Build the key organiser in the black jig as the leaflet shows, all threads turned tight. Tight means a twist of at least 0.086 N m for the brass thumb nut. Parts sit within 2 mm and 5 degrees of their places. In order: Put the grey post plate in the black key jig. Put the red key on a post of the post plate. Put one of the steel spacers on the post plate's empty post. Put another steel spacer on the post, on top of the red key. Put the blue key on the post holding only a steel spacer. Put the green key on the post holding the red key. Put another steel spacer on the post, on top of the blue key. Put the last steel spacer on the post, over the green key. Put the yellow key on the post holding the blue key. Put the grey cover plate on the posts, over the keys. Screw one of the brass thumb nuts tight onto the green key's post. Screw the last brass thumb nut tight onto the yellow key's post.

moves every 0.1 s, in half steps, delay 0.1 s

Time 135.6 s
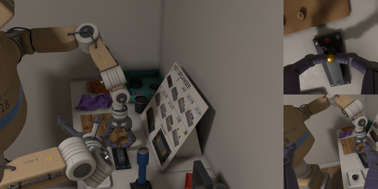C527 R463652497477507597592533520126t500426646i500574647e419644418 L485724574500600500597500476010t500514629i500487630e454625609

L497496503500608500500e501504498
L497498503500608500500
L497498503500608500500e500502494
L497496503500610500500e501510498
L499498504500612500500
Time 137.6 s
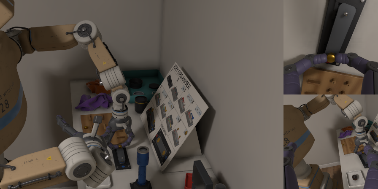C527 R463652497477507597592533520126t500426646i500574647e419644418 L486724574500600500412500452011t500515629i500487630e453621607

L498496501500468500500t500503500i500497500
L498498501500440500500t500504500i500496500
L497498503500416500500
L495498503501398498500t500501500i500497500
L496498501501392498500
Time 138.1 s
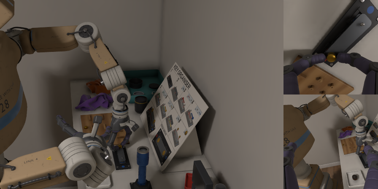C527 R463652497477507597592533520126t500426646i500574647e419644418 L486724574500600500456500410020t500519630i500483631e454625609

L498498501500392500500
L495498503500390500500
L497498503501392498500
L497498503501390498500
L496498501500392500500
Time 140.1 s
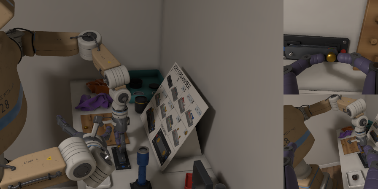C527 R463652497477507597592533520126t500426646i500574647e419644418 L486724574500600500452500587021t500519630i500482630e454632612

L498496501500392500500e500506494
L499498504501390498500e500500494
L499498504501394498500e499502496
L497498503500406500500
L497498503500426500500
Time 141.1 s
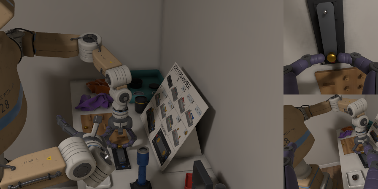C527 R463652497477507597592533520126t500426646i500574647e419644418 L486724574500600500400500490021t500519630i500482630e454635612

L495498503501502498500t500495500i500505500
L495498505501504498500
L495498503500506500500i500505500
L498498501500512500500t500500501i500502500
L498498501500534500500t500500499i500503498
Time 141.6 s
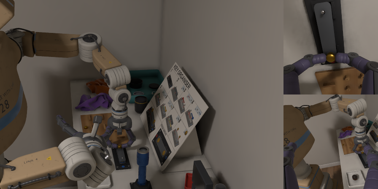C527 R463652497477507597592533520126t500426646i500574647e419644418 L486724574500600501400500496013t500516630i500486631e454635612

L498498501500560500500t500497498i500507496e501486490
L498496501500582500500t500495496i500509494
L497496503499598502500t500495497i500508496
L497496503499608502500t500494497i500509496
L497496503500608500500e499474487
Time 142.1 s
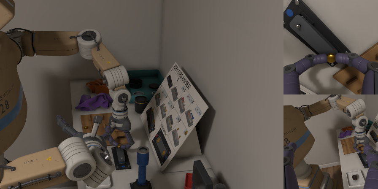C527 R463652497477507597592533520126t500426646i500574647e419644418 L486724574500600500426500568010t500515629i500488629e454630611

L495496503498608499500
L495496503500608500500
L497498503500608500500
L497498503499606502500e501500496
L495498503499606502500
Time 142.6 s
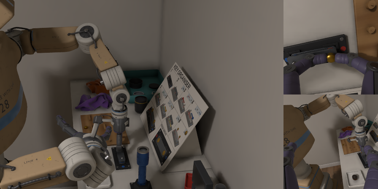C527 R463652497477507597592533520126t500426646i500574647e419644418 L485724574500600500519500598010t500514629i500487630e454625610

L497496503500608500500e500504494
L498496501500608500500e502506499
L497498503500608500500
L497498503500610500500e501500496
L498494501500608500500e501506496
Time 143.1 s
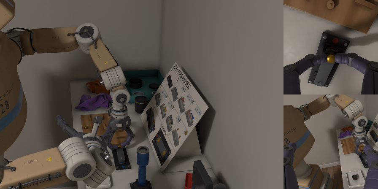C527 R463652497477507597592533520126t500426646i500574647e419644418 L485724574500600500594500535010t500514629i500488630e453625609

L497498503500608500500
L497498503500608500500e500502494
L497496503500610500500e502504501
L497496503500606500500e501508498
L497496503500606500500
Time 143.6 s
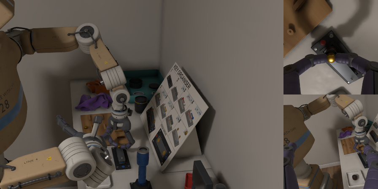C527 R463652497477507597592533520126t500426646i500574647e419644418 L485724574500600501579500438010t500514629i500488630e454625609

L499498504499608502500e502502494
L499496504499608502500e501504496
L497496503498606499500e499506498
L498498501498608499500e501504498
L499496502500610500500e502504499
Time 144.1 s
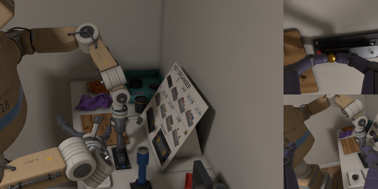C527 R463652497477507597592533520126t500426646i500574647e419644418 L485724574500600500490500401010t500515629i500488630e454625609

L497496503500610500500
L497498503500606500500e500494494
L498496501500592500500
L498498501499574502500
L497496503500542500500
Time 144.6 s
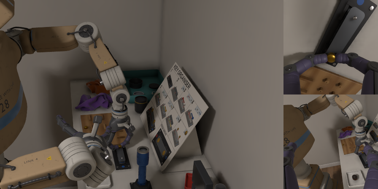C527 R463652497477507597592533520126t500426646i500574647e419644418 L485724574500600501416500446010t500515629i500488630e453623608

L497496503500516500500
hold
hold
hold
hold
L497496503498496499500t500496498i500506497
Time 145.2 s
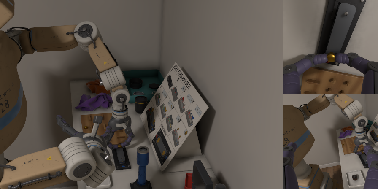C527 R463652497477507597592533520126t500426646i500574647e419644418 L485724574500600501412500452010t500515629i500488630e453622607

L497496503498490499500t500499499i500502499
L498498501500468500500t500501500i500499500
L498498501500440500500t500503500i500497500
L497496503501416498500t500504500i500496500
L497496503501398498500
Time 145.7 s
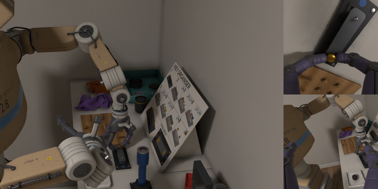C527 R463652497477507597592533520126t500426646i500574647e419644418 L485724574500600500440500420017t500518630i500485630e454625609

L497498503500390500500t500501500i500497500
L496498501500390500500
L498498501500390500500
L497498503501390498500
L495498503501390498500
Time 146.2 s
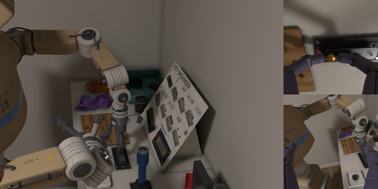C527 R463652497477507597592533520126t500426646i500574647e419644418 L485724574500600500538500407020t500519630i500482630e454631612

L496498501500392500500e501514496
L498498501500394500500e500502492
L498498501500392500500
L498496501500392500500e500500494
L496498501500392500500
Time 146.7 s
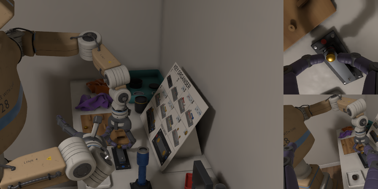C527 R463652497477507597592533520126t500426646i500574647e419644418 L485724574499600500599501484021t500519630i500482630e454633612

L496496501501392498500e502498494
L497498503501390498500e502498494
L498498501500390500500e500502492
L498498501500390500500e500504492
L498498501500390500500e500500492
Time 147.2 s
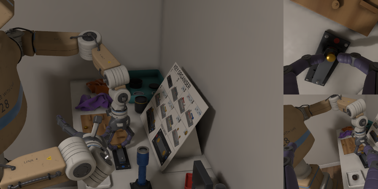C527 R463652497477507597592533520126t500426646i500574647e419644418 L485724574500600500565500576021t500519630i500482630e454633612

L498498501500390500500
L499496502501392498500e500504494
L499498504501392498500e497498495
L498496501498392499500e501498496
L497496503498390499500e501500498
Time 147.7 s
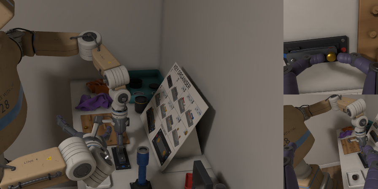C527 R463652497477507597592533520126t500426646i500574647e419644418 L486724574500600500469500595021t500519630i500482630e454633612

L497498503500390500500e497502495
L497498503500392500500e499506496
L497498503500390500500e502504494
L497498503501394498500
L498498501501408498500
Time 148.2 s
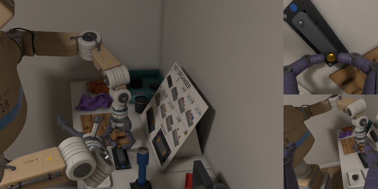C527 R463652497477507597592533520126t500426646i500574647e419644418 L486724574500600500403500523021t500519630i500482630e454633612

L498498501500426500500
L497496503500458500500
hold
L498498501
hold
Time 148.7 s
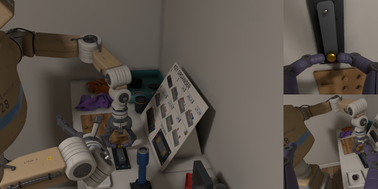C527 R463652497477507597592533520126t500426646i500574647e419644418 L486724574500600501401500488021t500519630i500482630e454636612

hold
L495496503498502499500t500494500i500505500
L496496501498504499500
L498496501498506499500
L498496501500510500500t500501500i500501500
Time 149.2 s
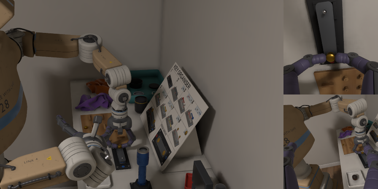C527 R463652497477507597592533520126t500426646i500574647e419644418 L485724574500600500400500490013t500515630i500485631e454636613

L498498501500532500500t500499499i500504498e501488490
L496498501500560500500t500496497i500508495
L495498503500586500500t500494497i500509495
L497496503500600500500t500495497
L498496501500606500500t500494497i500509496
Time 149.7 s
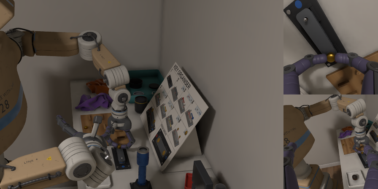C527 R463652497477507597592533520126t500426646i500574647e419644418 L485724574500600500413500549011t500514629i500487629e454632612

L498496501500608500500e496476484
L496498501499608502500
L495498503499608502500
L497496503500608500500
L497496503500608500500
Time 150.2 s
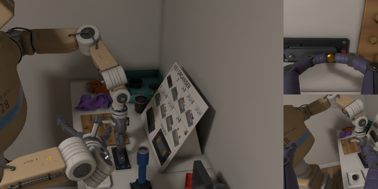C527 R463652497477507597592533520126t500426646i500574647e419644418 L485724574500600500496500600011t500514629i500487630e454626610

L498496501500608500500e499496489
L498498501500610500500e502504499
L497498503500608500500
L497498503500606500500e501504498
L497496503500610500500e501506498
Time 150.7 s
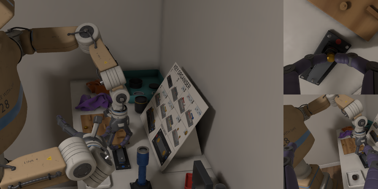C527 R463652497477507597592533520126t500426646i500574647e419644418 L485724574500600500583500556011t500514629i500487630e453625609

L497498503499610502500e501504496
L495498503499610502500e501502496
L495498503500610500500e501504498
L498496501500608500500e501502496
L498496501500608500500e500504494
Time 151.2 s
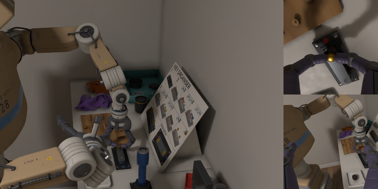C527 R463652497477507597592533520126t500426646i500574647e419644418 L485724574500600501591501458011t500514629i500487630e454625609

L497498503498608499500e500504500
L497498503498610499500e500502500
L497498503500608500500e501508498
L497498503500608500500
L499498504500608500500e500500494
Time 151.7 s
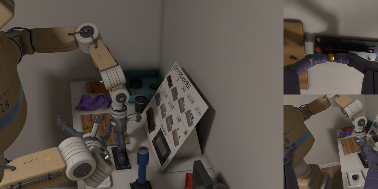C527 R463652497477507597592533520126t500426646i500574647e419644418 L485724574500600500510500401011t500514629i500487630e453625610

L499496502500606500500e501504496
L497498503500608500500
L497498503500606500500
L498496501500594500500
L498496501500576500500
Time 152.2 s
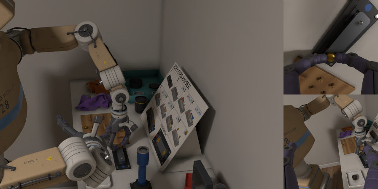C527 R463652497477507597592533520126t500426646i500574647e419644418 L485724574500600500424500435011t500514629i500487630e453622608

L497498503500542500500
L497498503500514500500
hold
hold
L498498501498496499500t500497499i500505498
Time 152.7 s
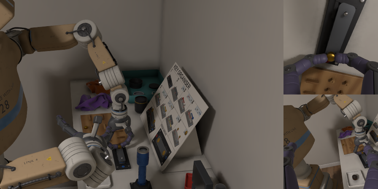C527 R463652497477507597592533520126t500426646i500574647e419644418 L485724574500600500413500450011t500514629i500487630e453621607

L498498501498490499500t500499500i500501500
L497498503500466500500t500502500i500498500
L497498503500436500500t500504500i500496500
L498498501500410500500
L498498501500392500500
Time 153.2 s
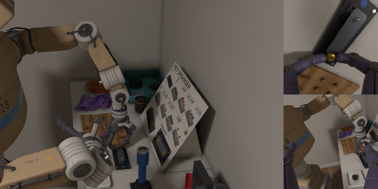C527 R463652497477507597592533520126t500426646i500574647e419644418 L485724574500600500444500417018t500518630i500483630e453624609

L498496501500386500500t500501500
L495498503501384498500i500499500
L495498503501384498500
L497498503500384500500
L498498501500384500500
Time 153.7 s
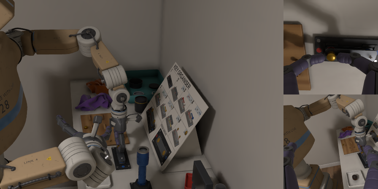C527 R463652497477507597592533520126t500426646i500574647e419644418 L485724574500600500547500412020t500519630i500482630e454630612

L498498501500384500500e501518496
L496498501500384500500e499510496
L496496501501384498500e502506494
L498498501501382498500e502502492
L498498501500382500500e501498490
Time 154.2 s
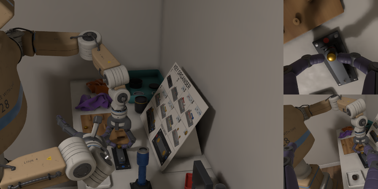C527 R463652497477507597592533520126t500426646i500574647e419644418 L485724574500600500600500502020t500519630i500482630e454633612

L498496501500384500500
L498496501500386500500e502502492
L498500501500384500500e498496491
Re505496504 L498498501501382498500e500500494
L498496501500384500500e499504496
